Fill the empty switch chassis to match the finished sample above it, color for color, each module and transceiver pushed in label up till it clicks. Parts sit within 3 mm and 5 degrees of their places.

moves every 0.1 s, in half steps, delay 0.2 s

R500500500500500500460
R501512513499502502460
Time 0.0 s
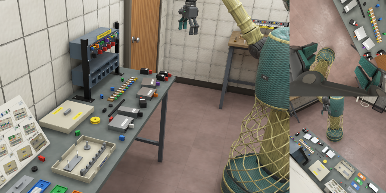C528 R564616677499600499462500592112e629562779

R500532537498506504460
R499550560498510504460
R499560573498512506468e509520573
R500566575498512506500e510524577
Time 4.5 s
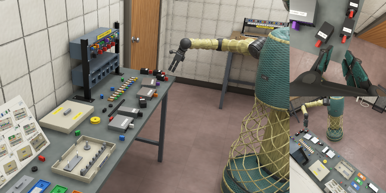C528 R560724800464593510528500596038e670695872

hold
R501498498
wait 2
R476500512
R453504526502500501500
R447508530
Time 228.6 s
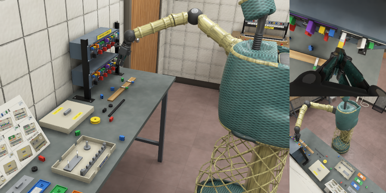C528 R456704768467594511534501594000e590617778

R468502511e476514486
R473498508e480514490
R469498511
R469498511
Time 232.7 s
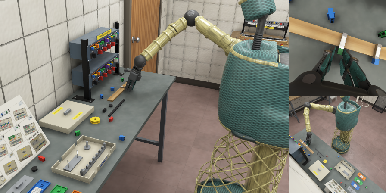C528 R477739736467594513536500593025e585619775

R500500500
R500484500
R500456500
R497432507e525472508
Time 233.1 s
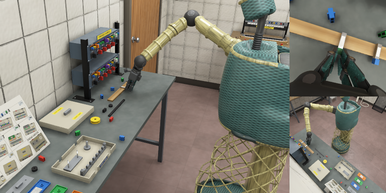C528 R477739736467594513536500593013e585619775

R496422520e530474512
R491428539e533478515
R485438554e530488516
R483448564501498498500e529498520
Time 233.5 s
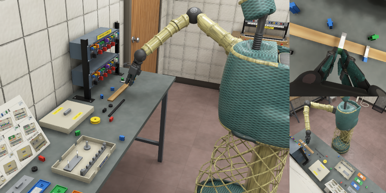C528 R476726739467594513536500593013e590613776

R483452569
R482450570
R479448573
R474452569e513508512
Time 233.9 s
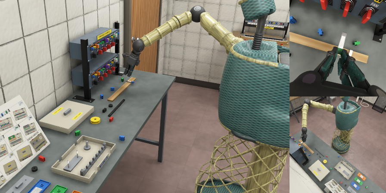C528 R473714752468594512535500594013e596612780

R467462560500498500500
R465476549
R468484532
R477490519
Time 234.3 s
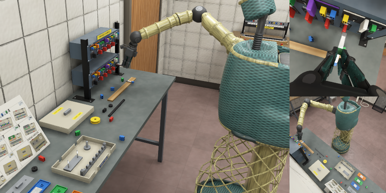C528 R468704767468594512535500594013e598614782

R484494508
R490498503
hold
hold
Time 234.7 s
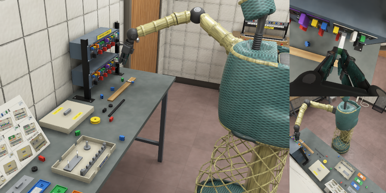C528 R462702772468594512534500594013e595615781

R501498498
hold
R497500501
R493502501498502499500
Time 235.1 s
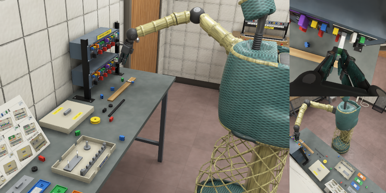C528 R462702772468594512534500594013e595615781

R488502502
R486502503
R483500506
R480498507e486514497
